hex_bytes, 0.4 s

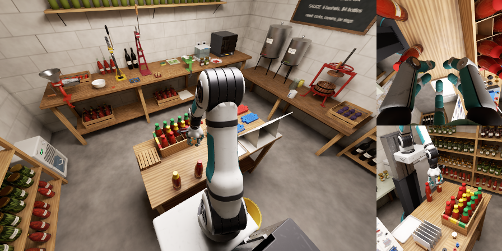R 42 741 571, 1 100 1, 70 -1 71, 39, tips 0 -27 146, 26 -8 147, 16 22 146, -16 22 147, -26 -8 147. Base. Camera 1010, 0 72 70, 100 0 0

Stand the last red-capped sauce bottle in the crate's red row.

4405E684881E80D7FFC0D800800800800800800800800800800800800800800800800800800
